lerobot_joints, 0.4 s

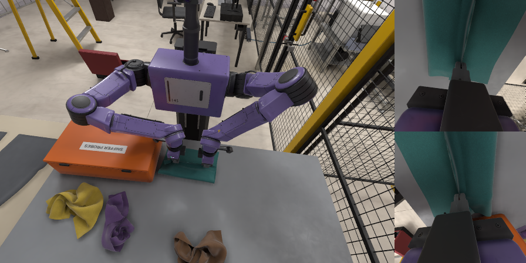R joints 95 25 73 123 -68 -89 35, 328 -22 877, -1 0 -100, 100 -1 -1, 2. L joints 134 24 34 135 -65 -47 7, 329 128 877, 0 0 -100, -100 1 0, 2. Torso joints 747. Base. Camera 754 105 1657, -62 -5 -78, -13 99 4
{"right_j1.pos": 94.6, "right_j2.pos": 25.4, "right_j3.pos": 72.6, "right_j4.pos": 123.1, "right_j5.pos": -68.4, "right_j6.pos": -89.1, "right_j7.pos": 34.7, "right_grip.pos": 2, "left_j1.pos": 134.2, "left_j2.pos": 24.0, "left_j3.pos": 34.4, "left_j4.pos": 135.2, "left_j5.pos": -65.0, "left_j6.pos": -47.4, "left_j7.pos": 6.7, "left_grip.pos": 2, "t1.pos": 747.2, "forward.pos": 0.0, "left.pos": 0.0, "turn_left.pos": 0.0}

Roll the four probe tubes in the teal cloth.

{"right_j1.pos": 93.9, "right_j2.pos": 25.0, "right_j3.pos": 71.6, "right_j4.pos": 123.6, "right_j5.pos": -70.3, "right_j6.pos": -88.2, "right_j7.pos": 35.4, "right_grip.pos": 1, "left_j1.pos": 133.3, "left_j2.pos": 22.9, "left_j3.pos": 33.5, "left_j4.pos": 135.6, "left_j5.pos": -67.7, "left_j6.pos": -45.7, "left_j7.pos": 8.3, "left_grip.pos": 0, "t1.pos": 747.2, "forward.pos": 0.0, "left.pos": 0.0, "turn_left.pos": 0.0}
